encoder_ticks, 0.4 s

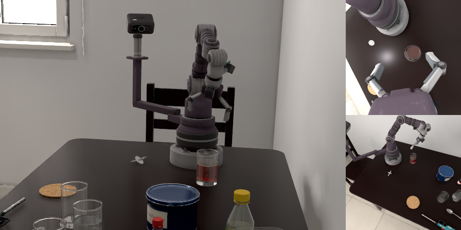R joints -57 24 -3 87 -16 95 37, 112 168 201, -22 -37 -90, -57 80 -19, 92. Camera 1112 1249 526, -61 -76 -22, -78 62 3
1404,2322,2017,3034,1862,3124,2469,92

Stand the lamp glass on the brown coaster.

1423,2662,2052,2863,1771,3175,2299,92
